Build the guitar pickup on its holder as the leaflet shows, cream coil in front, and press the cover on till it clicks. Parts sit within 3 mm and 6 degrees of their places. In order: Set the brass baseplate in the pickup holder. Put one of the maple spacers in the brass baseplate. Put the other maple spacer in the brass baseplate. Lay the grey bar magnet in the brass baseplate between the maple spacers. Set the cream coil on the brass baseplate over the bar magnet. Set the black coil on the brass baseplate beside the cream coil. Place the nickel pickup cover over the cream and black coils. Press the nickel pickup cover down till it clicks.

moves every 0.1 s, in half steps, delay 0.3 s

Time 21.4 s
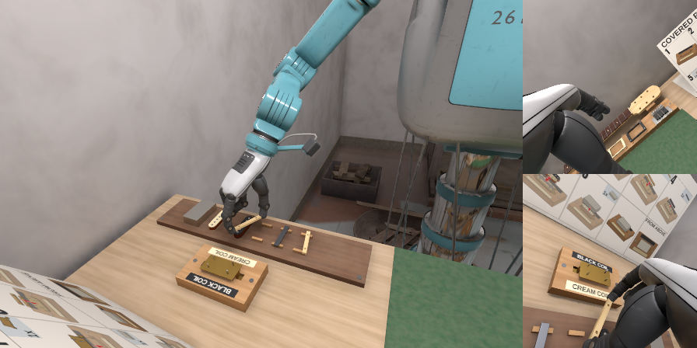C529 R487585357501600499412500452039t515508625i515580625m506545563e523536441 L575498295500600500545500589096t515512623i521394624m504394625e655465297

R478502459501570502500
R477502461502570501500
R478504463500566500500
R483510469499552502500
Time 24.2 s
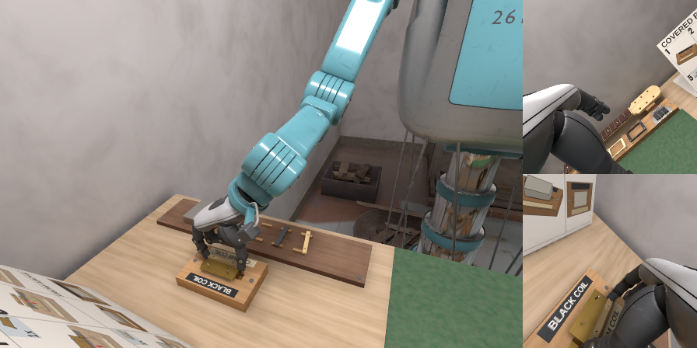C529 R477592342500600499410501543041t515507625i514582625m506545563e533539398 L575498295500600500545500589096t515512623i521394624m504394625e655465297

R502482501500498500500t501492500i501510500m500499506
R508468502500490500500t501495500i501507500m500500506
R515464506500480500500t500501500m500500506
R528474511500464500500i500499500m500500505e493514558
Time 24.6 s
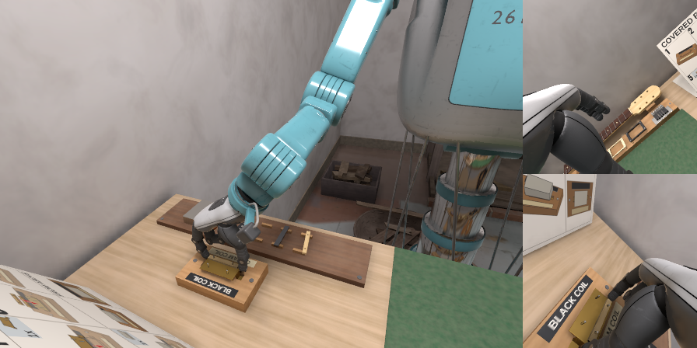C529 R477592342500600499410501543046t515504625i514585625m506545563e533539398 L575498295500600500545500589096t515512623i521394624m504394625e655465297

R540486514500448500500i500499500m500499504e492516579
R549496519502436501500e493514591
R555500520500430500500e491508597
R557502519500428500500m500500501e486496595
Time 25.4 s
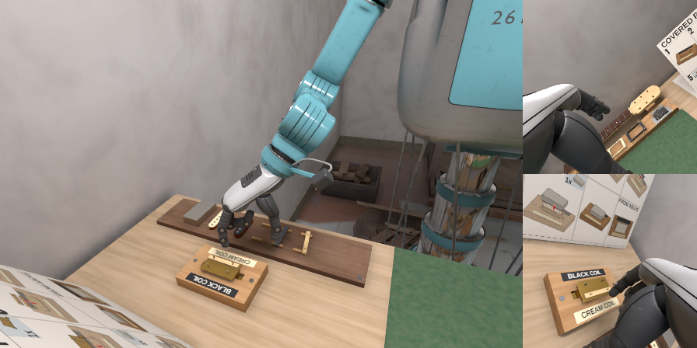C529 R493585347499600499404499473051t515502625i515591626m506543574e529542429 L575498295500600500545500589096t515512623i521394624m504394625e655465297

R555502518501428498500
R553502518501430498500
R551506517499434498500
R540514514498448499500
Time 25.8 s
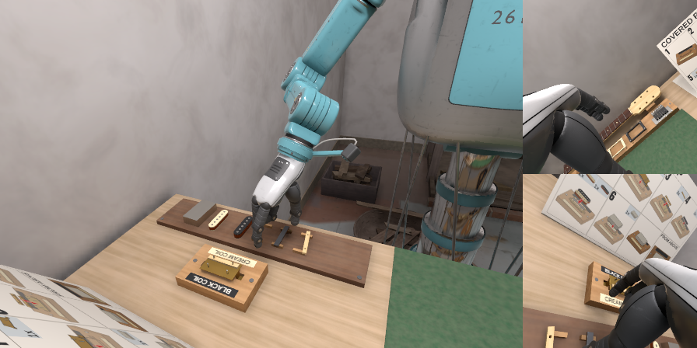C529 R504585351500600500426500433051t515502625i515591626m506543574e525536441 L575498295500600500545500589096t515512623i521394624m504394625e655465297

R528520511498462499500
R515522506501478498500
R504520501
hold
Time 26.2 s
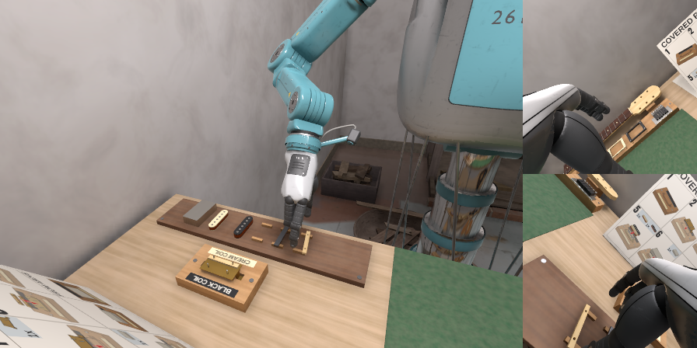C529 R516587355500600500467500406051t515502625i515591626m506543574e517526450 L575498295500600500545500589096t515512623i521394624m504394625e655465297

R498504499
hold
hold
R500500500
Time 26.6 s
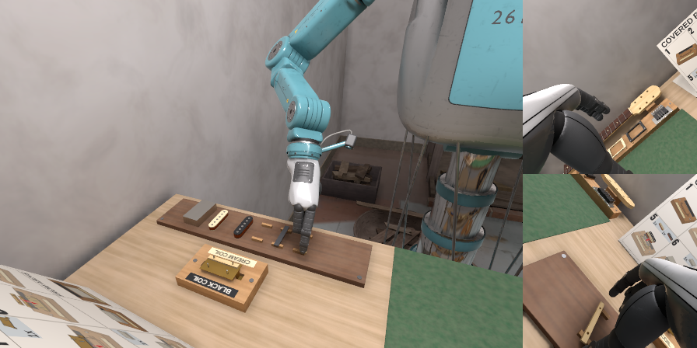C529 R517590355500600500473500404051t515502625i515591626m506543574e517526450 L575498295500600500545500589096t515512623i521394624m504394625e655465297

R500504500
R500508500
R500514500
R501520498
R501522498
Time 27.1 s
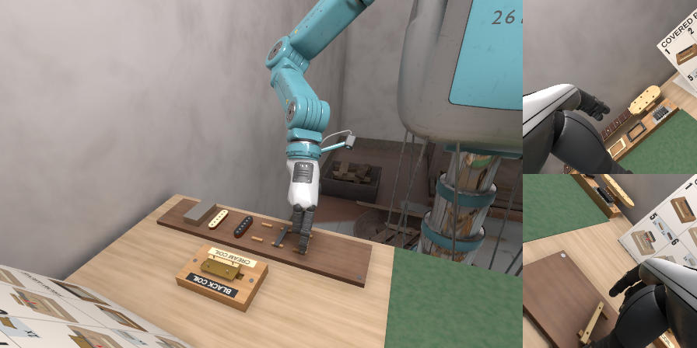C529 R517591356500600500473500404051t515502625i515591626m506543574e517526450 L575498295500600500545500589096t515512623i521394624m504394625e655465297

R501518498
R501512498
hold
hold
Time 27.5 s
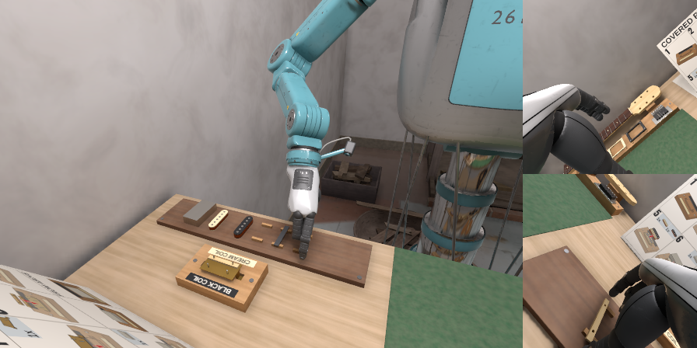C529 R517595355500600500473500404051t515502625i515591626m506543574e518528449 L575498295500600500545500589096t515512623i521394624m504394625e655465297

hold
Rt500503500i500496500
hold
Rt500503500i500496500
Rt500503500i500496500
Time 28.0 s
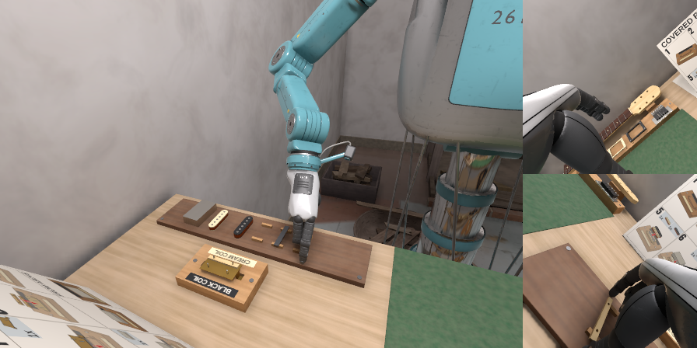C529 R517596355500600500473500404050t515502625i515590626m506543574e519529449 L575498295500600500545500589096t515512623i521394624m504394625e655465297

Rt500503500i500495500
Rt500503500i500495500
Rt500503500i500495500
Rt500503500i500495500
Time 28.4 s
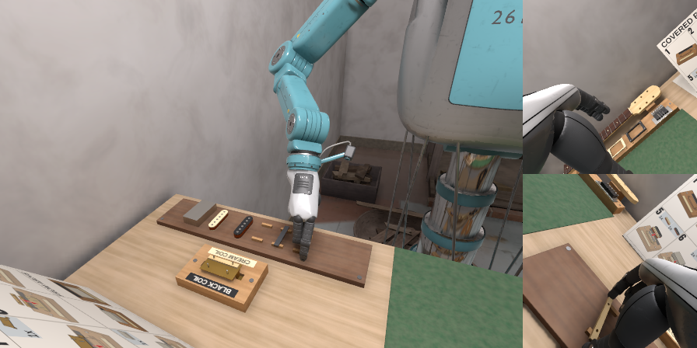C529 R517596355500600500473500404044t515506625i515585625m506543574e519529449 L575498295500600500545500589096t515512623i521394624m504394625e655465297

Rt500501500i500498500
Rt501505500i501495500m500500498
Rt501510500i501491499m500500497
Rm500500497
R500496500t500511500i500489499m500500497
R500486500m500500497
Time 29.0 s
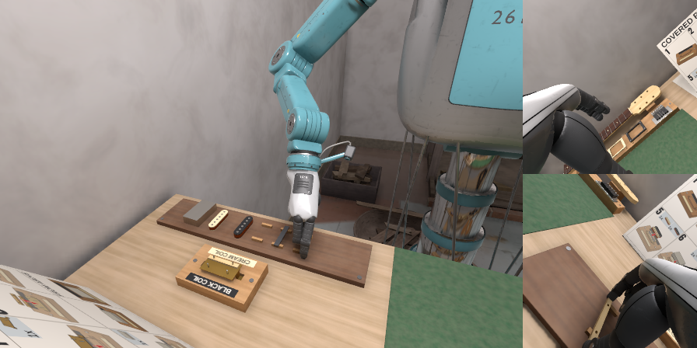C529 R517596355500600500473500404039t515508625i516581626m506543572e519529449 L575498295500600500545500589096t515512623i521394624m504394625e655465297

R500474500m500500497
R498462499t501511499m500500497e483480504
R492458498500510500500e487486501
R479464493499524502500m500500497
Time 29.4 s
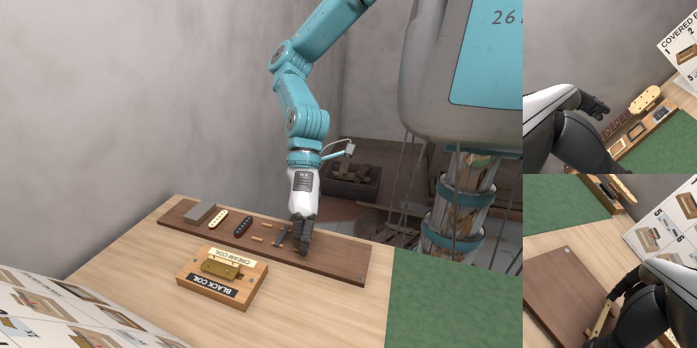C529 R517594355500600500473500404039t515508625i515580625m506543569e518528449 L575498295500600500545500589096t515512623i521394624m504394625e655465297

R469476486500540500500
R456488478500554500500t500511500m500500497
R448498476500564500500
R444502475500568500500
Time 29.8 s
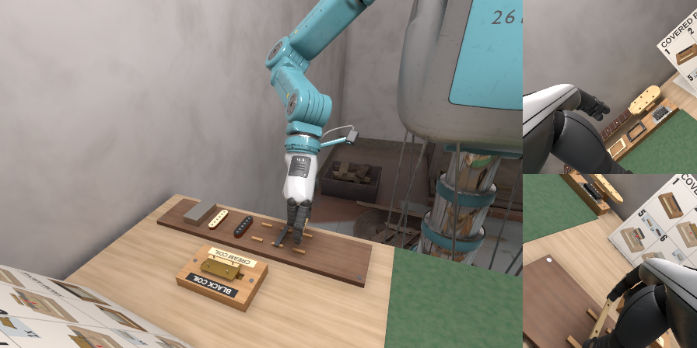C529 R514586354500600500462500408039t515508624i515580625m506544566e517526449 L575498295500600500545500589096t515512623i521394624m504394625e655465297

R444502475502568501500m500502499
R444500475501568502500
R444500475499568502500e525528420
R444502475499568502500e520518414
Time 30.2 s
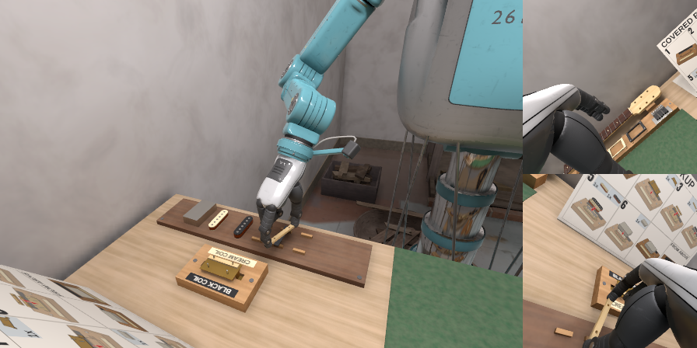C529 R501586349501600500421501439039t515508625i515580625m506544563e526538437 L575498295500600500545500589096t515512623i521394624m504394625e655465297

R444502475501568502500e518510408
R444500475501570502500e515500401
R444502475500568500500
R444502475500566500500
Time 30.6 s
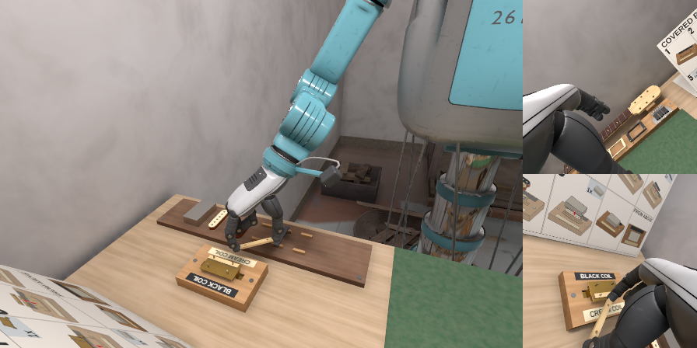C529 R491586344501600499402501479040t515508625i515580625m506545563e530542424 L575498295500600500545500589096t515512623i521394624m504394625e655465297

R454506478501556502500
R465512483501542502500
R480518491499526502500
R490516497499512502500
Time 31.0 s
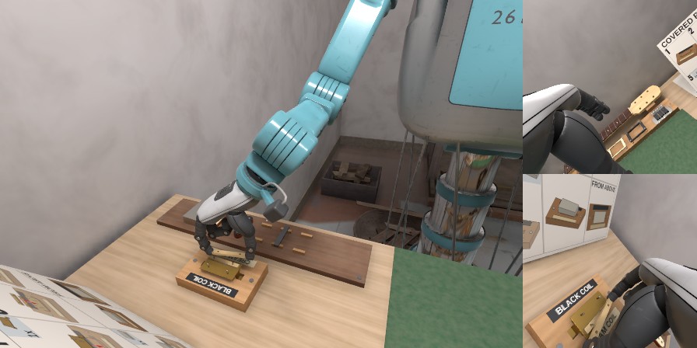C529 R478586339501600499405501532040t515508625i515580625m506545563e532539399 L575498295500600500545500589096t515512623i521394624m504394625e655465297

R498510499
R498504499
R498502499500500500500
hold
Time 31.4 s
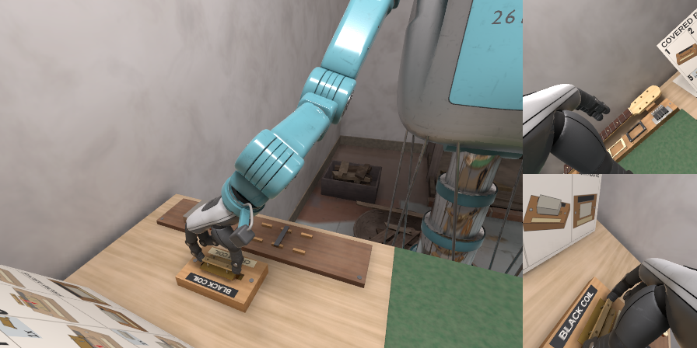C529 R476589338500600500410500543040t515508625i515580625m506545563e532536393 L575498295500600500545500589096t515512623i521394624m504394625e655465297

hold
R499500502500498500500t499511499i502489499
R498502501
R498504501
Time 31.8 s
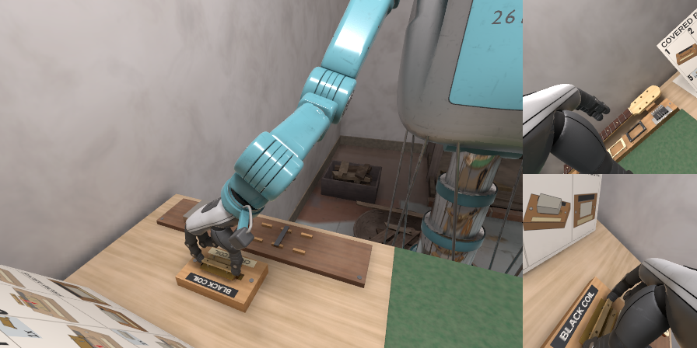C529 R475590338500600499410500543040t515508625i515580625m506545563e532536393 L575498295500600500545500589096t515512623i521394624m504394625e655465297

R498506499
R500508500
R500508500
R500508500
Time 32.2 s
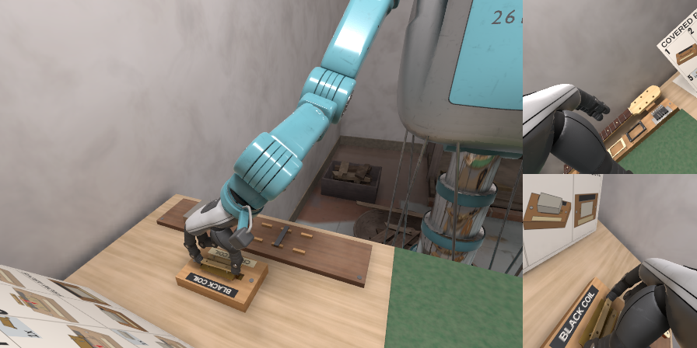C529 R475590338500600499409500542040t513508624i516580626m506545563e532536393 L575498295500600500545500589096t515512623i521394624m504394625e655465297

R500508500t502511500
R500506500
R500502500
hold
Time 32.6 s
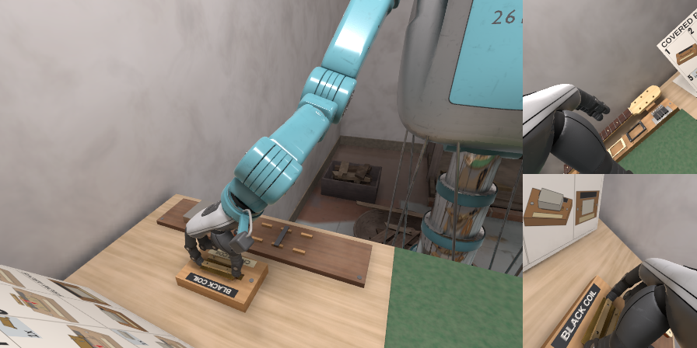C529 R475592338500600499409500542040t513508624i516580625m506545563e532536393 L575498295500600500545500589096t515512623i521394624m504394625e655465297

hold
Rt501506500i500495500
R500504500t499500500i500500501
Rt500499500i500501500
Rt500498500i500501500
Rt500498500i500502500
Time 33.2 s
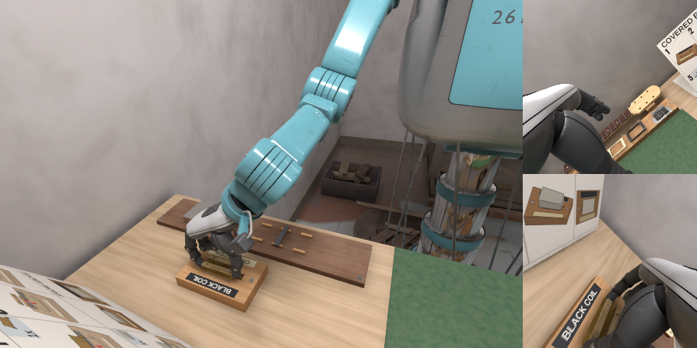C529 R475592338500600499409500542041t514508624i516581626m506545563e532536392 L575498295500600500545500589096t515512623i521394624m504394625e655465297

R500502500t500497500i500503500
R500494500t501493500i500510500m500499504
R500482500500498500500t501493500i500510499m500498507
R503470503500494500500t501497500i500505499m500498507
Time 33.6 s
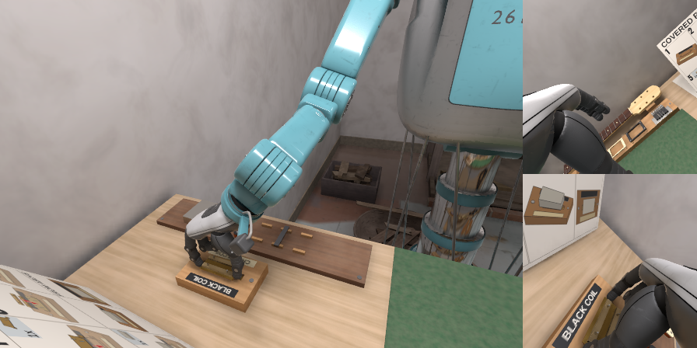C529 R475592338500600499409500542045t514505624i516584626m506545563e532536392 L575498295500600500545500589096t515512623i521394624m504394625e655465297

R510466509500486500500t501502500m500500506
R520472518500470500500m500500505
R531484525500454500500
R538494530500444500500t500501500e491522599
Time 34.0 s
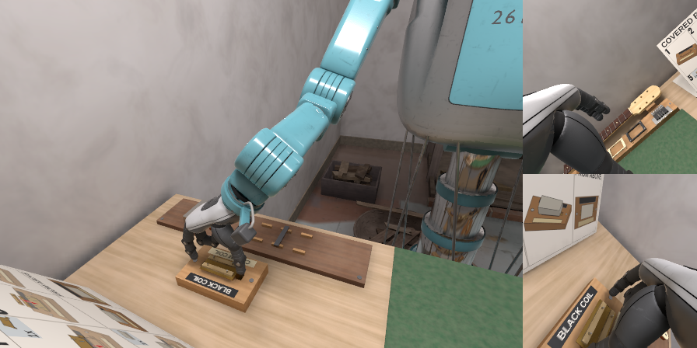C529 R476588338500600500408500539054t515499624i516592625m506543570e532537394 L575498295500600500545500589096t515512623i521394624m504394625e655465297

R541500533500438500500
R543502534501434498500
R545502534501434498500
R545502534501434498500
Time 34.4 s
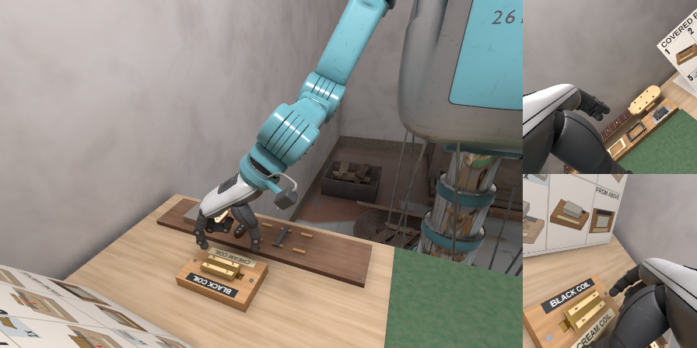C529 R484585344499600499400499500051t515502624i516592625m506543574e530542415 L575498295500600500545500589096t515512623i521394624m504394625e655465297

R542502536500434500500
R542500536500434500500
R543502534501436498500e460448581
R541504533499438498500
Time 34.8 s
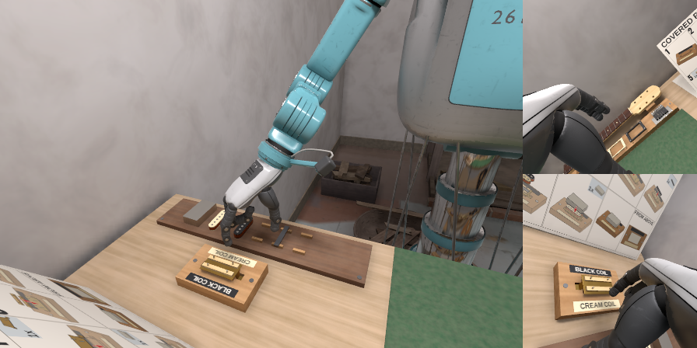C529 R492585351500600500409500458051t515502624i516592625m506543574e528541431 L575498295500600500545500589096t515512623i521394624m504394625e655465297

R538506530499440498500
R529512524501452498500
R518520517501468498500
R510524509501484498500
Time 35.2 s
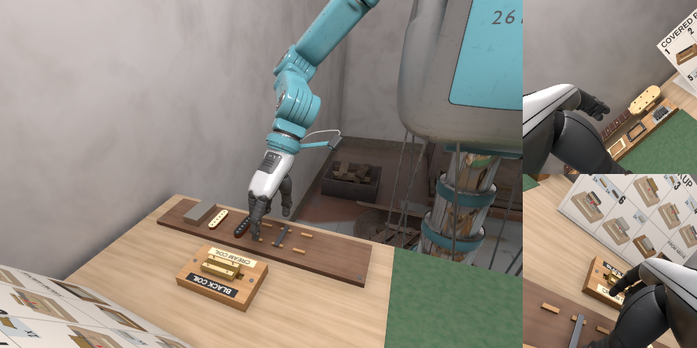C529 R502586359500600500442500418051t515502624i516592625m506543574e520528452 L575498295500600500545500589096t515512623i521394624m504394625e655465297

R503520503
R500512500
R500504500498500499500
hold
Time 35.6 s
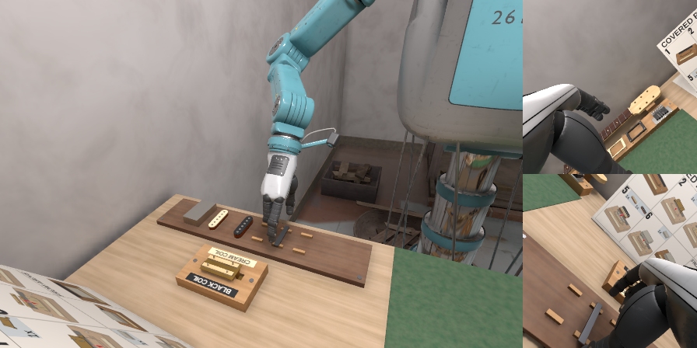C529 R505590361500600500455500411051t515502624i516592625m506543574e518525454 L575498295500600500545500589096t515512623i521394624m504394625e655465297

R500500500500500500500
R498500499
hold
R500502500
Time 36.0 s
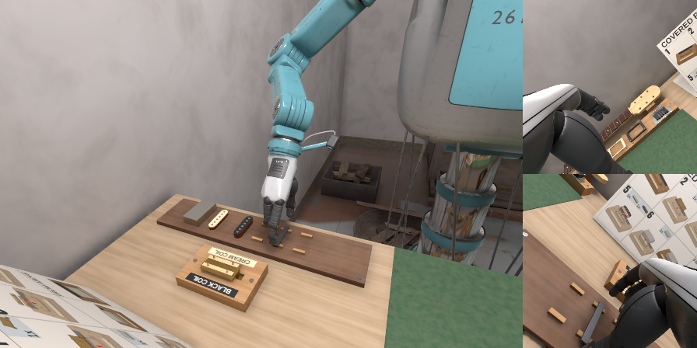C529 R505590361500600500455500410051t515502624i516592625m506543574e518525454 L575498295500600500545500589096t515512623i521394624m504394625e655465297

R500508500
R500516500
R501522498500498500500
R501522498
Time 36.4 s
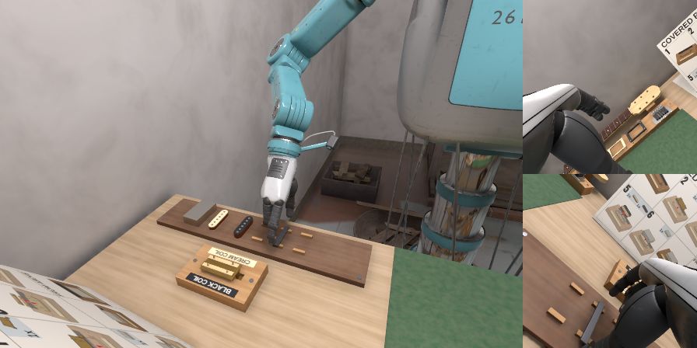C529 R505591361500600500455500411051t515502624i516592625m506543574e518525454 L575498295500600500545500589096t515512623i521394624m504394625e655465297

R499518498
R499510498
R500504500
hold
